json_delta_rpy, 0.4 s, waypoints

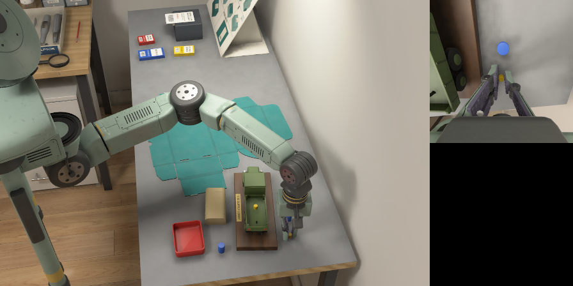R 708 -354 18, 0 0 -100, 88 -47 0, 11. Base. Camera 145 -1025 1183, 33 64 -69, 88 -47 -2

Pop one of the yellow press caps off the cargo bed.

{"arm": {"position": {"x": -0.1, "y": -0.1, "z": -1.0}, "grip": 0.21}, "base": {"forward": -0.1, "left": 0.0, "turn_left": 0.0}}
